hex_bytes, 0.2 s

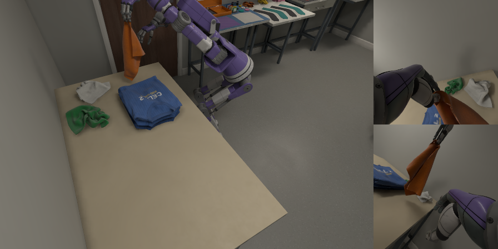R -298 745 1539, -31 87 -38, -59 -49 -64, 57, tips 14 11 125, 21 82 126, 4 83 126, -13 83 122. L -329 479 1264, -16 95 -27, 47 31 82, 2, tips 14 -42 122, 20 -59 125, 4 -60 125, -13 -55 122. Base. Camera 1697, 1 73 69, 100 -2 0

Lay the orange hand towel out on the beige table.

86B81F8408588968CB68B800800800800800800800800800800800800800800800800800800FFF800800800800800800800800800800800800800800800
